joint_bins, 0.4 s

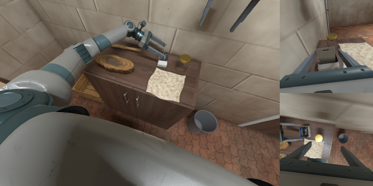R joints 107 18 -94 65 -76 98 -133, 725 -123 315, 0 0 -100, 0 -100 0, 128. L joints 59 35 -59 72 122 -58 -71, 737 96 105, 12 -90 -42, -99 -14 0, 102. Torso joints 684. Camera 118 25 590, 45 18 -88, 36 -93 0

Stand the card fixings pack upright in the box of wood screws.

128 128 128 128 128 128 128 255 131 146 138 134 135 111 130 204 128
